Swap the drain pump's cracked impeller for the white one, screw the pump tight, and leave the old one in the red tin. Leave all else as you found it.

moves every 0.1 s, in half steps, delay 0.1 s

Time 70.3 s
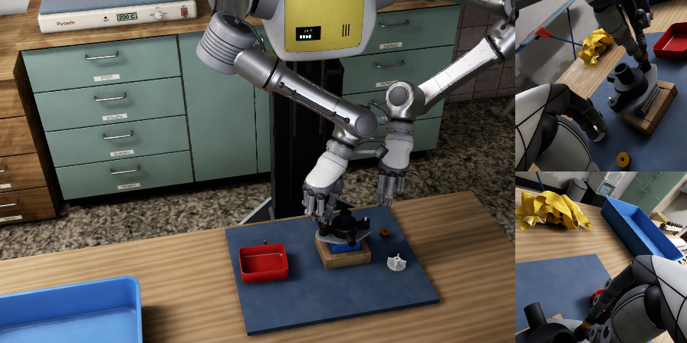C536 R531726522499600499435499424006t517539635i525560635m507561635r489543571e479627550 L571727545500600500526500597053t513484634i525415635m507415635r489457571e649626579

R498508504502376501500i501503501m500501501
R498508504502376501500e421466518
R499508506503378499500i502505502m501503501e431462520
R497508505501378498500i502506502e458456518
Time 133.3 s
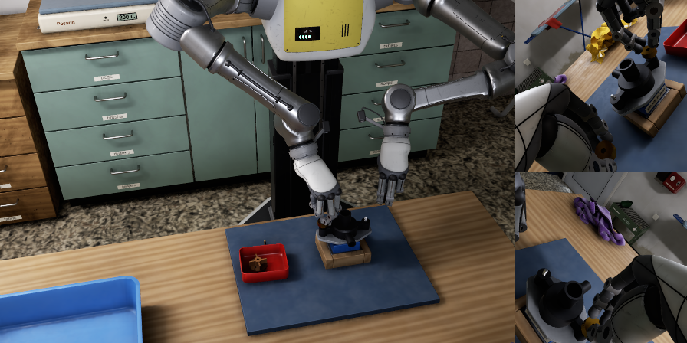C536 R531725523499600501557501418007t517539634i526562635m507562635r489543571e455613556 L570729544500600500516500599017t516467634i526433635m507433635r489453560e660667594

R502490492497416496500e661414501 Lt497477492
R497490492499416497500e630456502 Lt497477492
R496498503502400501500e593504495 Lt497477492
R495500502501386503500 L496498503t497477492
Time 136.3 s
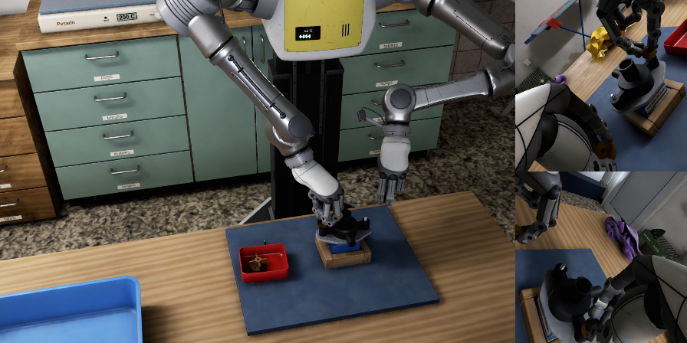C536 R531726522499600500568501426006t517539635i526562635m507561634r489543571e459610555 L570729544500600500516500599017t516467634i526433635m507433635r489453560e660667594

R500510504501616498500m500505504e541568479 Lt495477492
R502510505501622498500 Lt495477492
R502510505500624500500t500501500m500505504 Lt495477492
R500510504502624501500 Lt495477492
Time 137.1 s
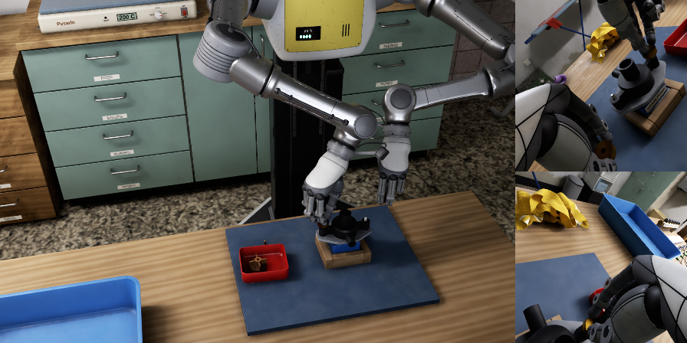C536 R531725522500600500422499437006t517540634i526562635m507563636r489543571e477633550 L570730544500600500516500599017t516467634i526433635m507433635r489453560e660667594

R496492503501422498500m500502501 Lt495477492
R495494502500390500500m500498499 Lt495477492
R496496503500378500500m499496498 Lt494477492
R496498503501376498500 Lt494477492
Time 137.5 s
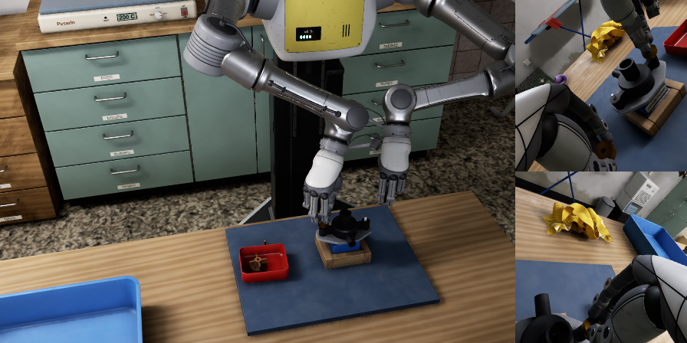C536 R531724522500600500455500411009t517539634i526562635m507566638r489543571e470627551 L570729544500600500516500599017t516467634i526433635m507433635r489453560e660667594

R496498503501376498500m500497498e413460525 Lt494477492
R496498503499384497500 Lt494477492
R498498504501396498500e477450516 Lt494477492
R500498504502404496500e539422505 Lt494477492
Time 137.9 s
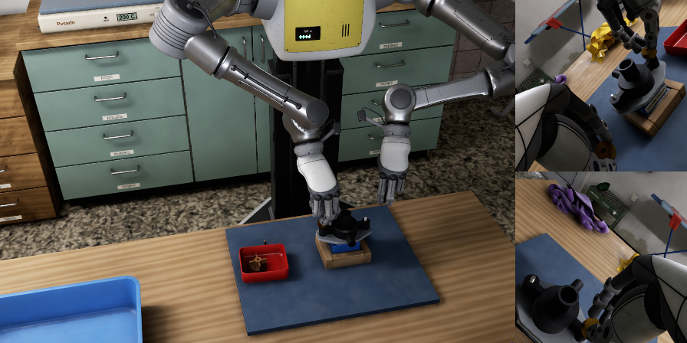C536 R531725522499600500541501409007t517539634i526562635m507562635r489543571e454619555 L570729544500600500516500599017t516467634i526433635m507433635r489453560e660667594

R503496499500416496500 Lt494477492
R502492492497430496500e659404500 Lt494477492
R499490493498436499500e638438503 Lt494477492
R497494501502426501500e599480501 Lt494477492
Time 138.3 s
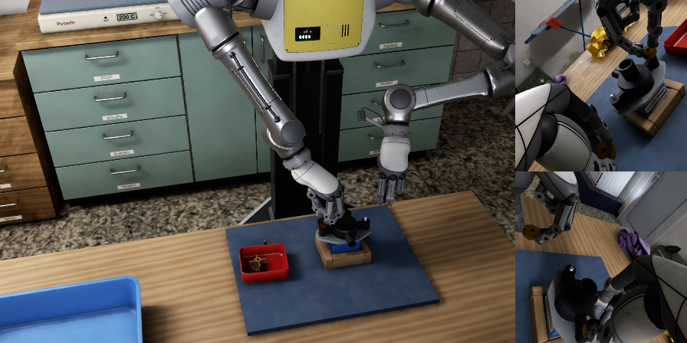C536 R531725522501600499586499449007t517539634i526562635m507562635r489543571e471601556 L570729544500600500516500599017t516467634i526433635m507433635r489453560e660667594

R495500502502404501500 Lt494477492
R496502500501386503500 Lt494477492
R499502502499380502500 Lt494477492
R502504501499396502500 Lt494477492
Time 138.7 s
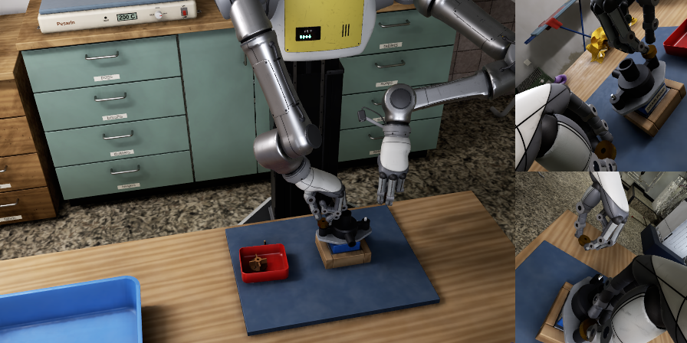C536 R530724522500600500599500515007t517539634i526562635m507562635r489543571e488601555 L570729544500600500516500599017t516467634i526433635m507433635r489453560e660667594

R502512501502442501500 Lt494477492
R501516503500500500500 Lt493477492
R498510504498564499500 Lt493477492
R497510501500606500500m500502502 Lt493477492
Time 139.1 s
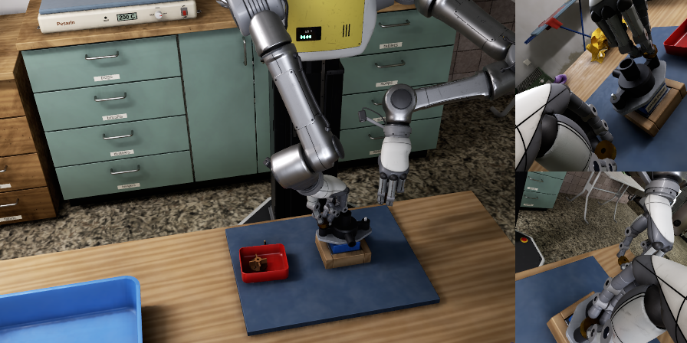C536 R531726522500600500583500555006t517539634i526562635m507561634r489543571e494608554 L571729544500600500516500599017t516467634i526433635m507433635r489453560e660667594

R497508501501622498500 Lt493477492
R498508504501622498500 Lt493477492
R498510504501612498500m500503503 Lt493477492
R499512506503604499500m500504503 Lt493477492
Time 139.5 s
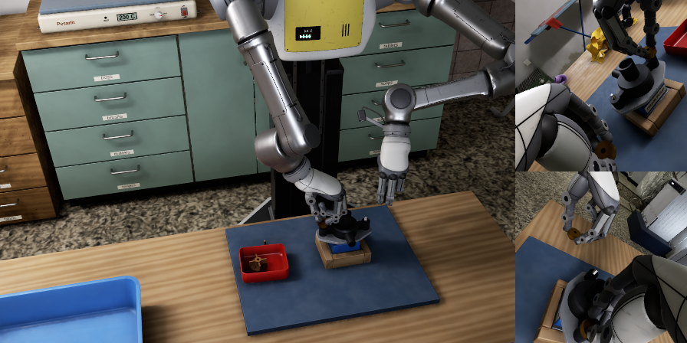C536 R531726522500600499598500479007t516538635i526562635m507560634r489543571e481600555 L570729544500600500516500599017t516467634i526433635m507433635r489453560e660667594

R498512510503602499500m500505503e353600497 Lt493477492
R496510509503604499500t501503499m500506503e398608496 Lt493477492
R499510506501608498500m500506504e468592489 Lt493477492m500508497
R502510505501616498500t500502500m500506504e529572481 Lt493477491i498515494
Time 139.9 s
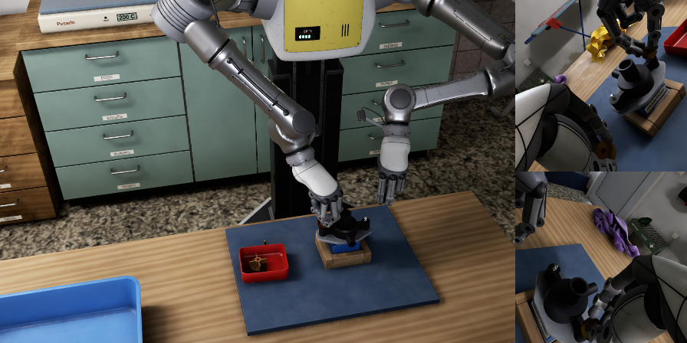C536 R531726522499600500557500418006t517539634i526562635m506560634r489543571e457613555 L570729544500600500516500599017t516467634i526433635m507433635r489453560e660667594

R502510505501622498500e564560477 Lt493477492
R501510507500626500500m501507504 Lt493477492
R502510505500626500500m501507504 Lt493474490i497515494m500509496
R502510505502626501500m501507504 Lt493474490
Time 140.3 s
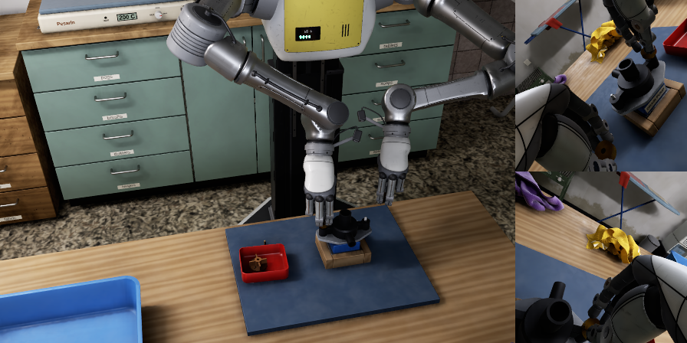C536 R531726522501600500476500403006t517539635i526562635m506560634r489543571e466624551 L570729544500600500516500599017t516467634i526434635m507433635r489453560e660668594

R501510507502602501500m501507504 Lt493474490
R501512507502554501500 Lt493474490
R501512507 Lt494473490
Rt500499500m501504504 Lt494473490m499510496
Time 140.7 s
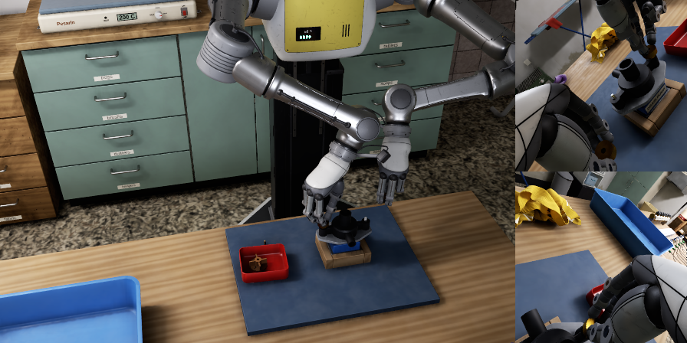C536 R531726522499600499420499440007t517540635i526562635m507564635r489543571e479633550 L570729544500600500516500599017t516467634i527434635m508433635r489453560e660667594

Lt494473490
R499512506 Lt494474490m499509496
R499508506m500503503 Lt493474490
R500496504 Lt493475490
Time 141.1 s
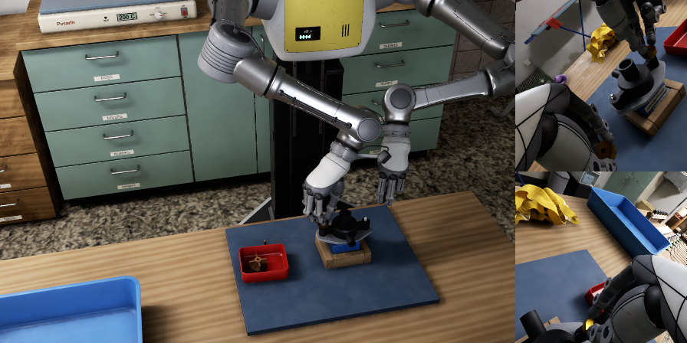C536 R531726522499600499420499441007t517539635i526562635m507564636r489543571e479633550 L570729544500600500516500599017t516467634i527434635m507434635r489453560e660667594

R500492504502480496500m500502503 Lt493474490
R498492504501432498500 Lt494474490
R496494503501394498500m500501501 Lt494472490i497516494m500510496
R496496505501380498500m500499499 Lt494472489
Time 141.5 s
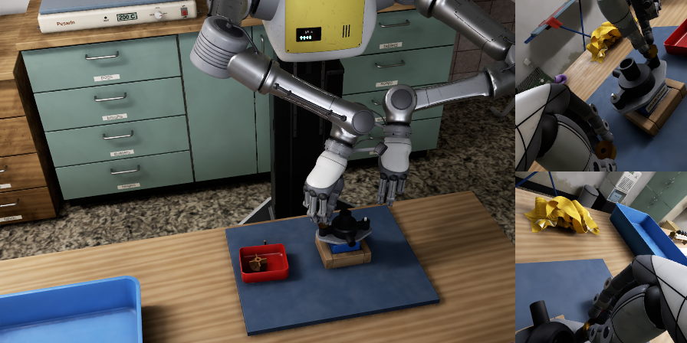C536 R532725522500600500443500418008t517539635i526562635m507565639r489543571e475629550 L571730544500600500516500599017t516467634i527434635m507434635r489453560e660667594

R495496506500378500500m500498497 Lt494472489
R496496505500378500500m500497497e414460523 Lt494473490m499510496
R496498503501382498500 Lt494473490
R496498503501394498500e467452518 Lt494474490i496515494m499509496
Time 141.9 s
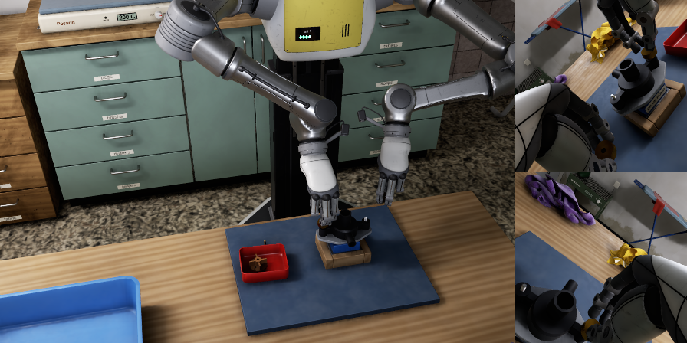C536 R531725522499600500527501404007t517539634i526562635m507562636r489543571e458620553 L570729544500600500516500599017t516467634i527435635m508433635r489453560e660667594

R497500505501402498500 Lt494475490
R501498503502416496500 Lt494475491
R500492496500432496500e648404499 Lt494474490
R500490491497440496500e643436501 Lt494473490i496516494m499510496
